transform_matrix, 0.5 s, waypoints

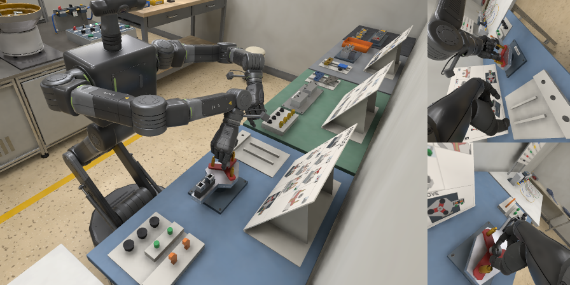R 511 29 955, 0 0 -100, 25 -97 0, 14, tips 16 27 124, 15 66 125, 7 45 62, -10 43 56, -22 42 51. L 490 263 1005, 41 11 -91, -26 97 0, 29, tips 15 -16 125, 15 -77 125, 7 -43 74, -10 -40 66, -22 -39 59. Base. Camera 847 -593 1613, -42 66 -63, 81 58 7
right matrix: 0.968 0.252 0.000 0.511 0.252 -0.968 0.002 0.029 0.001 -0.002 -1.000 0.955; gripper: 0.014; thumb: 0.016 0.027 0.124; index: 0.015 0.066 0.125; middle: 0.007 0.045 0.062; ring: -0.010 0.043 0.056; little: -0.022 0.042 0.051
left matrix: -0.876 -0.255 0.408 0.490 -0.232 0.967 0.107 0.263 -0.422 -0.001 -0.907 1.005; gripper: 0.029; thumb: 0.015 -0.016 0.125; index: 0.015 -0.077 0.125; middle: 0.007 -0.043 0.074; ring: -0.010 -0.040 0.066; little: -0.022 -0.039 0.059
base: 0.000 0.000 0.000

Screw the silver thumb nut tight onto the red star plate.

right matrix: 0.872 0.490 -0.002 0.512 0.490 -0.872 -0.002 0.029 -0.003 0.000 -1.000 0.965; gripper: 0.018; thumb: 0.015 0.024 0.124; index: 0.016 0.070 0.126; little: -0.022 0.041 0.051
left matrix: -0.876 -0.256 0.408 0.490 -0.232 0.967 0.108 0.263 -0.422 0.000 -0.907 1.004; gripper: 0.030; index: 0.015 -0.078 0.125; middle: 0.006 -0.044 0.075; little: -0.021 -0.039 0.059
